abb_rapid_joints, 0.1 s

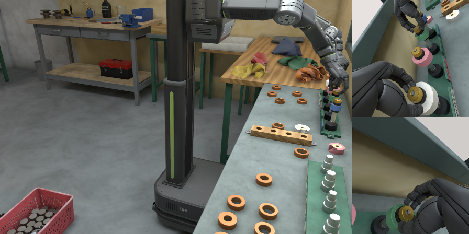R joints 95 5 -127 73 67 -69 117, 609 -52 140, 0 -1 -100, 81 -59 0, 28, tips 12 19 104, 21 59 106, 5 60 105, -8 36 47, -18 35 42. L joints 83 36 -105 71 112 -38 -37, 612 150 138, 0 3 -100, -51 86 2, 29, tips 12 -19 104, 20 -62 106, 5 -60 105, -9 -35 48, -19 -35 43. Torso joints 780. Base. Camera 442 -1351 563, -35 83 -43, 92 39 0
T_ROB_R: MoveAbsJ [94.8,4.8,-126.7,73.4,67.3,-69.2,116.8], vmax, fine, tool0;
T_ROB_R: g_MoveTo 28.4;
T_ROB_R: Set_thumb [11.6,18.8,104.2];
T_ROB_R: Set_index [21.0,59.5,105.6];
T_ROB_R: Set_middle [4.9,60.1,104.8];
T_ROB_R: Set_ring [-8.5,35.8,46.7];
T_ROB_R: Set_little [-18.3,35.0,42.5];
T_ROB_L: MoveAbsJ [83.0,36.3,-105.3,71.3,112.0,-38.2,-37.1], vmax, fine, tool0;
T_ROB_L: g_MoveTo 29.0;
T_ROB_L: Set_thumb [12.0,-19.1,104.5];
T_ROB_L: Set_index [19.5,-61.6,105.8];
T_ROB_L: Set_middle [5.0,-59.8,104.9];
T_ROB_L: Set_ring [-8.5,-35.4,47.8];
T_ROB_L: Set_little [-18.5,-35.5,43.1];
Set_torso [779.9];
Set_base [0.0,0.0,0.0];

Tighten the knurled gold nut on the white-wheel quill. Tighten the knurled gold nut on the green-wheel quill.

T_ROB_R: MoveAbsJ [94.1,14.9,-122.9,83.1,54.4,-56.4,99.1], vmax, fine, tool0;
T_ROB_R: g_MoveTo 32.1;
T_ROB_R: Set_thumb [12.5,17.0,104.3];
T_ROB_R: Set_index [20.0,61.1,105.6];
T_ROB_R: Set_middle [4.9,61.1,104.8];
T_ROB_R: Set_ring [-8.4,34.8,50.7];
T_ROB_R: Set_little [-18.3,33.1,46.4];
T_ROB_L: MoveAbsJ [94.5,35.4,-124.5,83.5,82.6,-22.9,22.3], vmax, fine, tool0;
T_ROB_L: g_MoveTo 31.8;
T_ROB_L: Set_thumb [12.0,-16.8,104.5];
T_ROB_L: Set_index [20.0,-62.3,105.8];
T_ROB_L: Set_middle [5.0,-60.8,104.9];
T_ROB_L: Set_ring [-8.5,-34.4,53.8];
T_ROB_L: Set_little [-17.5,-33.5,48.1];
Set_base [0.1,0.0,0.0];
